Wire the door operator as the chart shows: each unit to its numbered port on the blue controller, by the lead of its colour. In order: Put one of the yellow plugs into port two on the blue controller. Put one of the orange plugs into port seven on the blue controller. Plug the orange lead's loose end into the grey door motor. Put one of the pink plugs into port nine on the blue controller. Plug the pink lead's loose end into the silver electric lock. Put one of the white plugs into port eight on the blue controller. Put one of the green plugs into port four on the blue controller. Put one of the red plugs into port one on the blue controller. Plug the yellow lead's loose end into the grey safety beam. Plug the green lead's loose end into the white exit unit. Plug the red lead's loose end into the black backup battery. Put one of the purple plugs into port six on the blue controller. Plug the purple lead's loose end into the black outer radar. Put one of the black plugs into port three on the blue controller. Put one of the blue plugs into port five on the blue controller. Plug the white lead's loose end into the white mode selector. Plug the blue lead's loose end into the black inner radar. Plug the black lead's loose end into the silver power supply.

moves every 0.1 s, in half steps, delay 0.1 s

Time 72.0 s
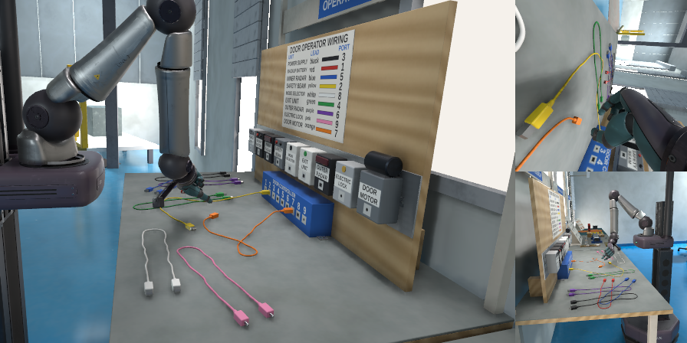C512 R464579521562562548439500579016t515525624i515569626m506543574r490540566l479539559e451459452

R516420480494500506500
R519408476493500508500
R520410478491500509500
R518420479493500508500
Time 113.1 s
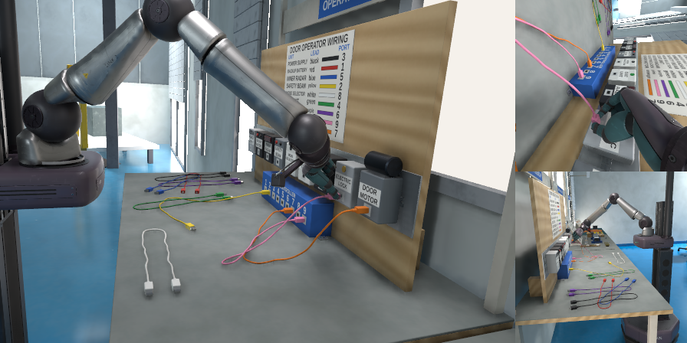C512 R547554467568569523469500595003t518535624i517560625m507545563r490543555l478542550e454464441

R518498495t502534483i505465481
R521500497t502534483
R524498498m500500499
R526500497r500500499
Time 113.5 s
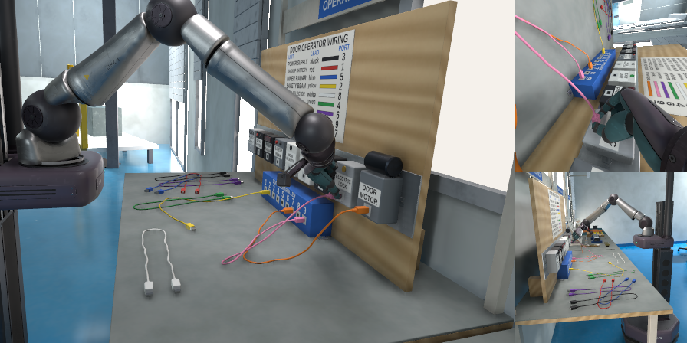C512 R548554466566570526464500593002t518536624i516560625m507545564r490543556l478542551e456467441

hold
hold
hold
R504498498
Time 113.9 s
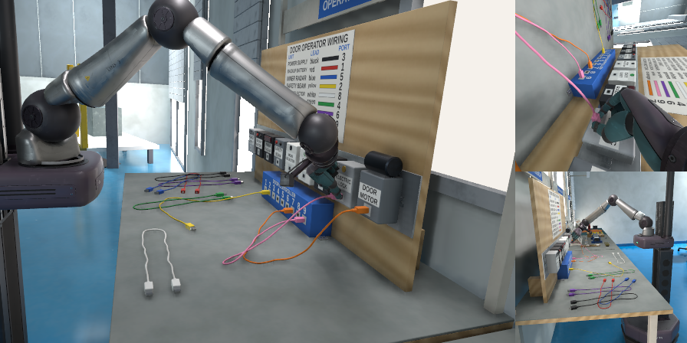C512 R549554466566570526464499593001t519537623i516561625m507545563r490543556l478542551e457468441

R492498498
R490498499
Rt502534482
hold
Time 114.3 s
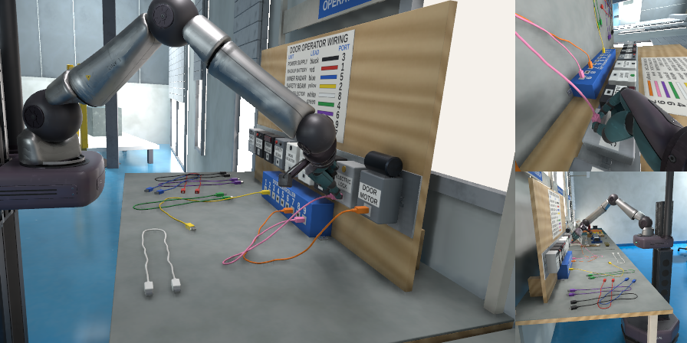C512 R549555466567570525465500594001t518536624i516560625m507545562r490543556l478542551e455466441

hold
Rt502527488i505473487
Rt501509497i502490497
Rt500499500i500501500
Rt500497500i499503500
R496498497t500495500i499504500
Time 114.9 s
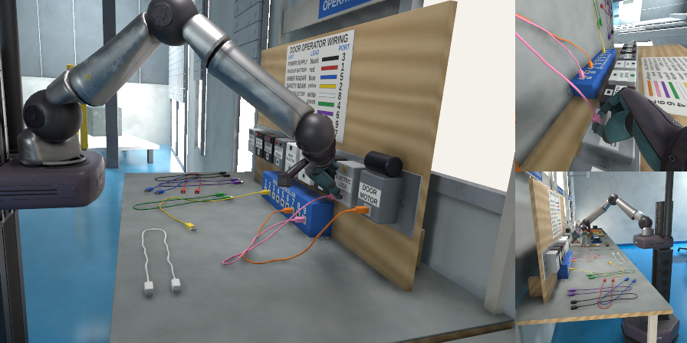C512 R549554466567570525465500594005t517534624i515563626m507545562r490543556l478542551e455466441

Rt499490500i500507499m500499505r500498503l500498502
Rt498492500m500499504r500499503l500499502
Ri500502500m500499508r500498506l501498505
R493496499m500500506r500499504l500499504
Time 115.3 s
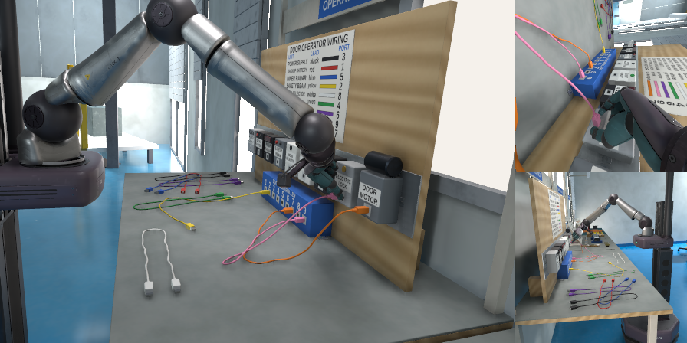C512 R548554466567570525465500594016t516525624i515570625m507544568r490542560l478540554e455466441

R474484494500504500500m500500506e479476491
R449470487500514500500m500500502r500500502l500500502
R419470478501530497500m499500502r500500502
R397480475501546497500r500500502l501500502
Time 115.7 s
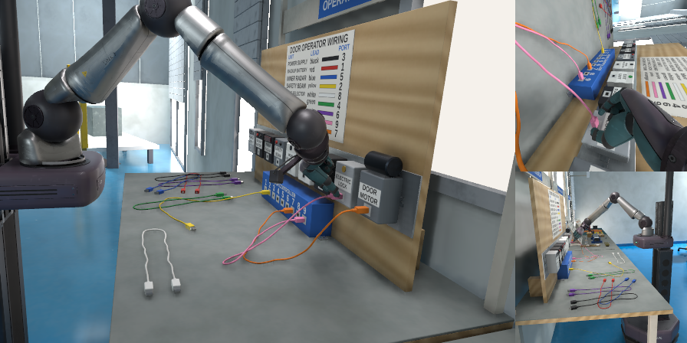C512 R542551464569569520472500596016t516525624i515569625m506543573r490541563l478540558e449458440

R383498471501558497500r500500502
R379512471499562498500m500500501
R387522473500554500500r500499501l500500501
R402526476498542501500
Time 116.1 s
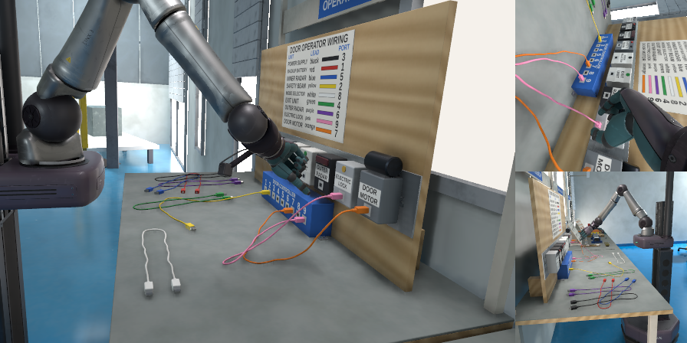C512 R524552458573568497504500600016t516525624i515569625m506543574r490541565l479539559e433445440

R436520483498526501500r500500501
hold
hold
hold
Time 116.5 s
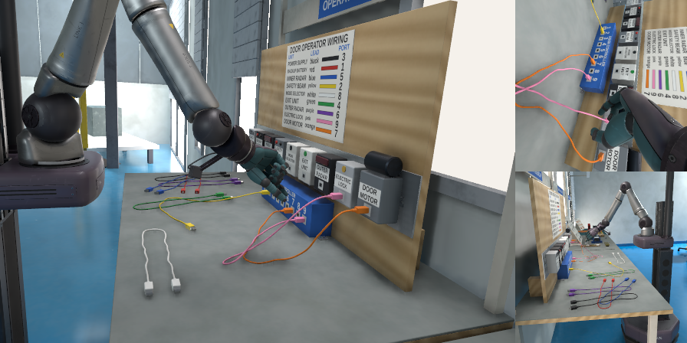C512 R516554456572568488516500599016t516525624i515569625m506543574r490540566l479539560e429443440

hold
B499501500
R497498499 B496507500
B489518500
B481531500
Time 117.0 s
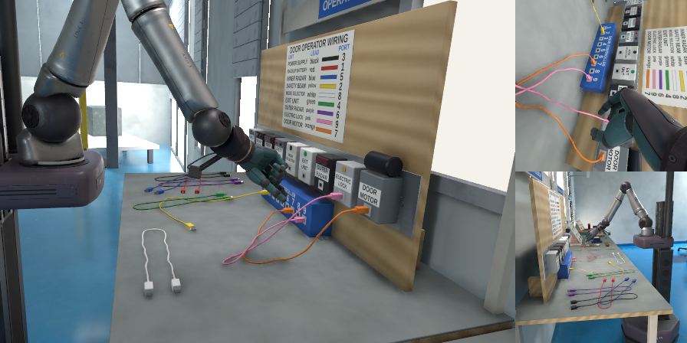C512 R515555457572569488516500599016t516525624i515569625m506543574r490540566l479539560e426443443

B474541499
B470548499
B468551499
B469551500
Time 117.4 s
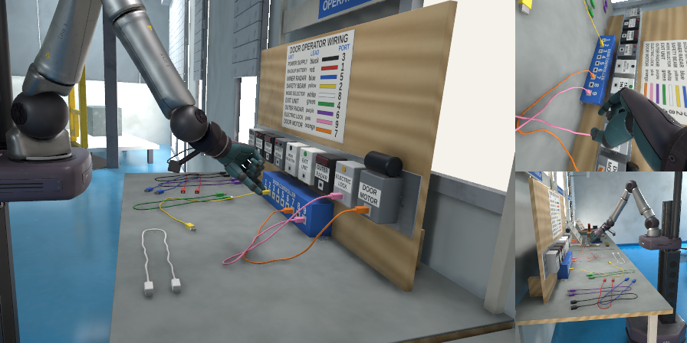C512 R498554471572568488516500599016t516525624i515569625m506543574r490540566l479539560e409442458

B472546500
B477538500
B483528499
B491515499
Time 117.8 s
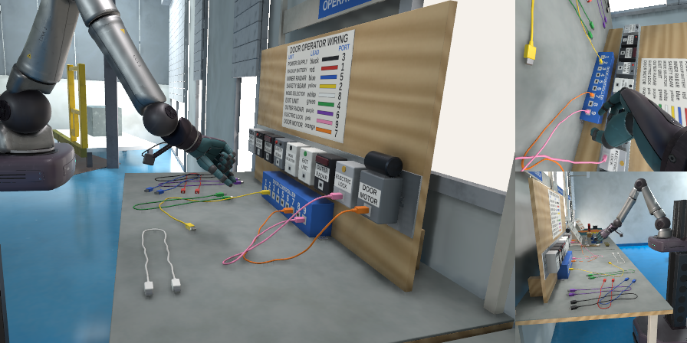C512 R481554485572568488516501599016t516525624i515569625m506543574r490540566l479539560e394443470

hold
hold
hold
hold
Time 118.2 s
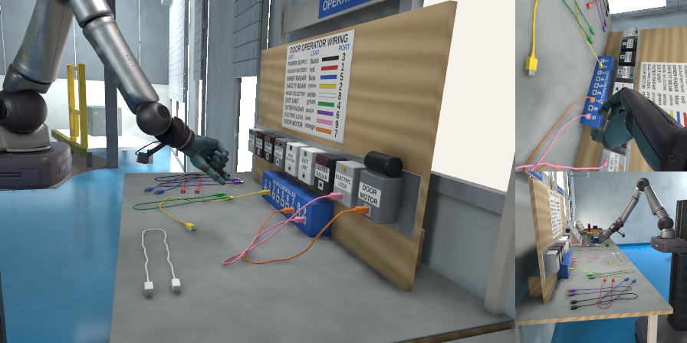C512 R480554486572568488516500599016t516525624i515569625m506543574r490540566l479539560e393443471

hold
hold
hold
hold
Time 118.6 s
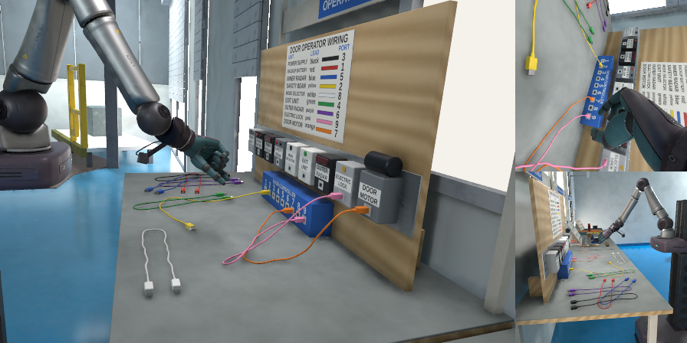C512 R480554486572568488516501599016t516525624i515569625m506543574r490540566l479539560e393443471

R487506477500506500500
R476514452500514500500
R466522423500532500500
R464528406502548499500
R463532397500558500500
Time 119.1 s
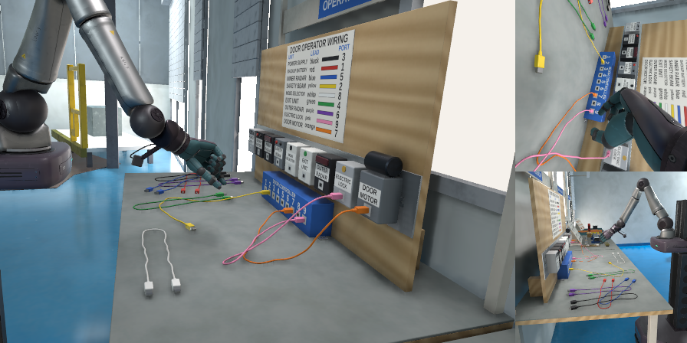C512 R476557478570568480526500596016t516525624i515569625m506543574r490540566l479539560e392443469

R462536391500564500500
R463536388499566498500
R463536388497568499500
R465538387498568501500
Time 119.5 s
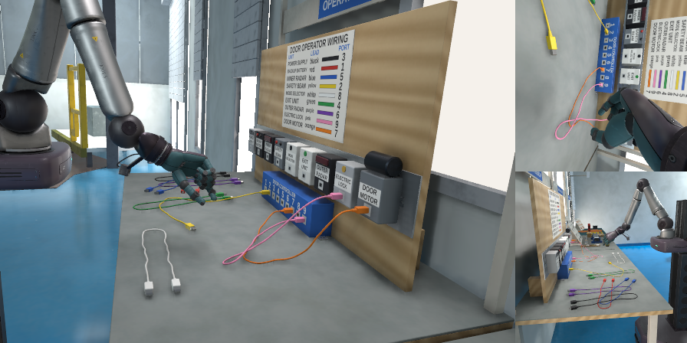C512 R470563459559568457559499581016t516525624i515569625m506543574r490540566l479539560e395444469

R465540387498568501500
R467544390500566500500
R467546395497564499500
R473548410497554499500
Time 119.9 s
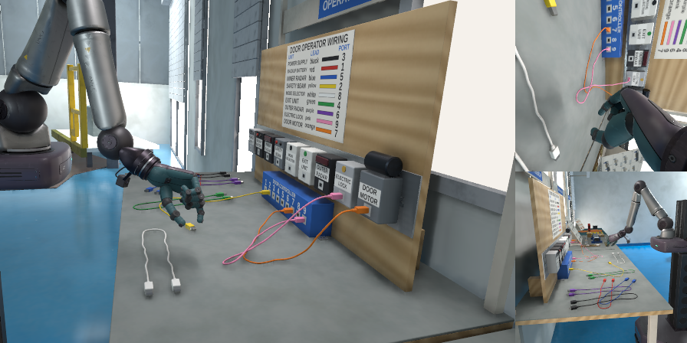C512 R464570440538569438585500553016t516525624i515569625m506543574r490540566l479539560e402449470

R478548427497544499500
R487534457
R493520479500514500500
hold
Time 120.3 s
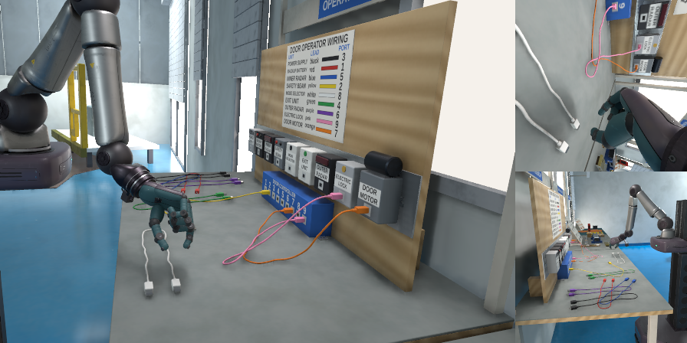C512 R460577428523568431595500532016t516525624i515569625m506543574r490540566l479539560e409454469

hold
hold
R504526486
R508552473
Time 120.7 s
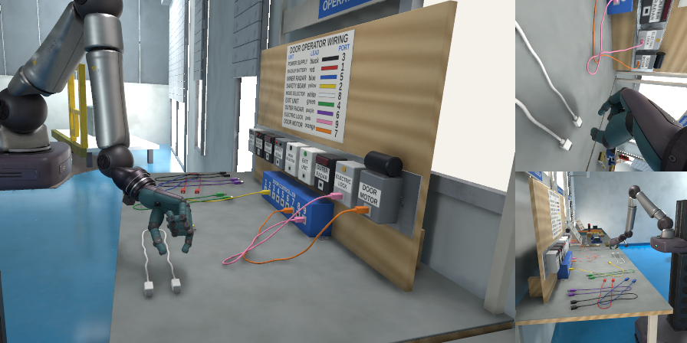C512 R460578427522568430595500531016t516525624i515569625m506543574r490540566l479539560e409455469

R508570466
R507566471
R504552482e529550470
R501536490
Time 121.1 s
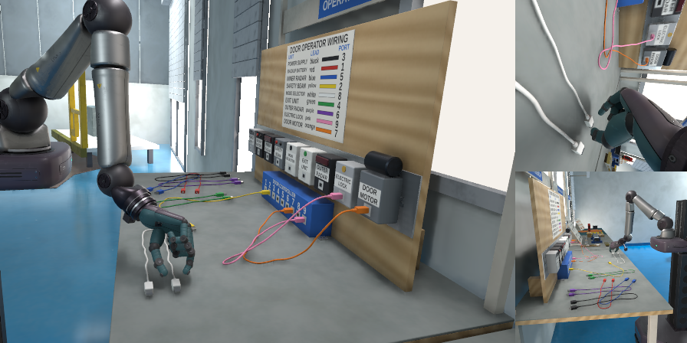C512 R462589422522568430595500531016t516525624i515569625m506543574r490540566l479539560e417465464

R500520496
hold
R498502501
hold
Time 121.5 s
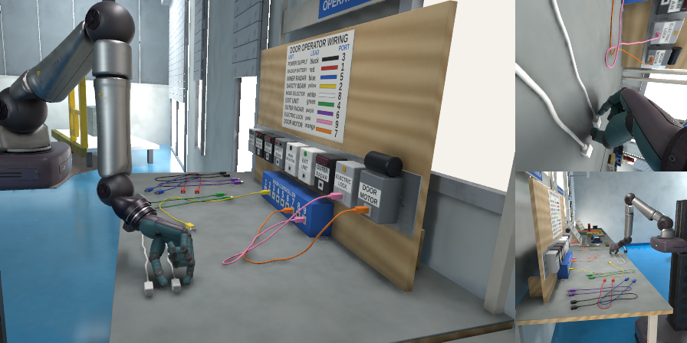C512 R462592422522568430595500531016t516525624i515569625m506543574r490540566l479539560e418468462

hold
Rt500504500i500495500
hold
Ri500495500
Rt499503501i500495500
Ri500495500
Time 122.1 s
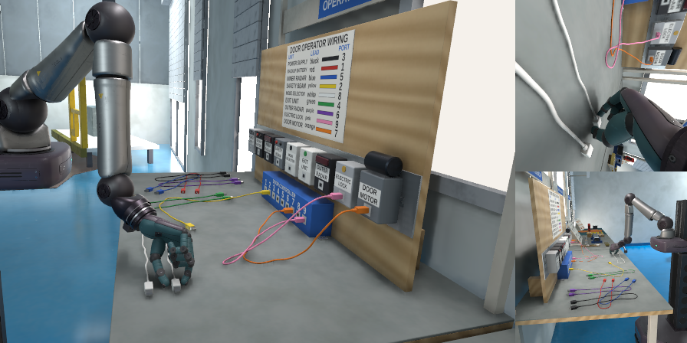C512 R462592422522568430595500531010t516529624i515563626m506543574r490540566l479539560e418468462

Rt499504500i500494500
Rt500506500i501494500
Rt500502499i500498499
Rt501508498i501492497m500500499r500500499l500500499
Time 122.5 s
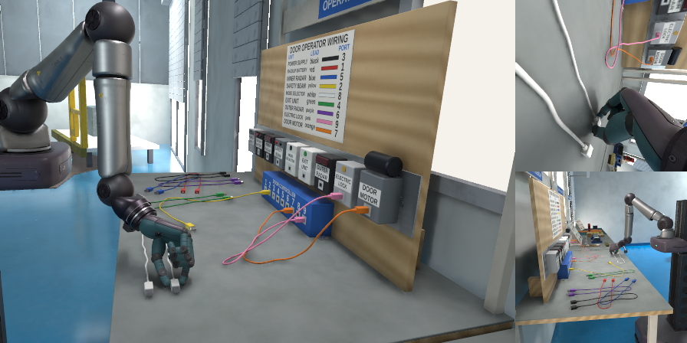C512 R462592422522568430595500531005t515531625i516559626m506543574r490540566l479539560e418468462

Rt501514495i502486494m500500497r500500497l500500497
Rt502519494i503483494l501500497
Ri503484494m500500497r500500497
Rm500500497r500500497l501501498
